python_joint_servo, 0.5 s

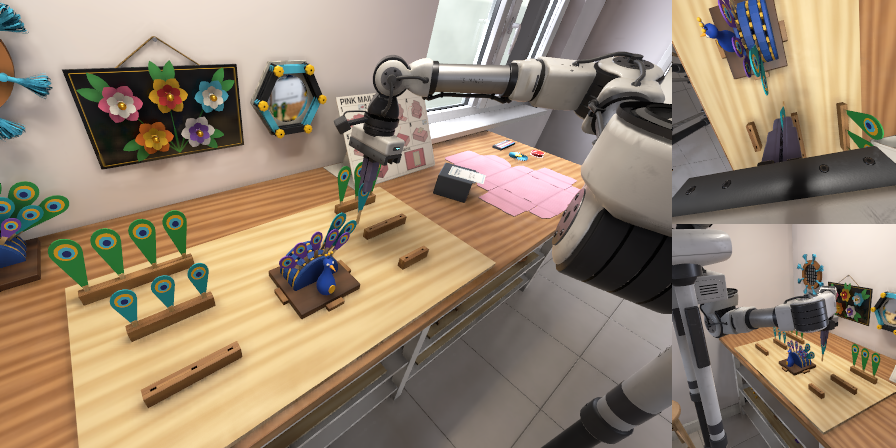R joints 71 101 -89 117 -76 82 -44, 664 -71 193, 0 9 -100, 100 -1 0, 1. Torso joints 628. Base. Camera 235 367 527, 61 -52 -59, -60 -80 8
arm.servo_j([1.245, 1.766, -1.561, 2.046, -1.333, 1.426, -0.773])
arm.gripper.move(0.001)
torso.move(0.628)
base.move(0.000, 0.000, 0.000)

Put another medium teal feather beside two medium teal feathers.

arm.servo_j([1.076, 1.764, -1.531, 2.119, -1.306, 1.354, -0.532])
arm.gripper.move(0.000)
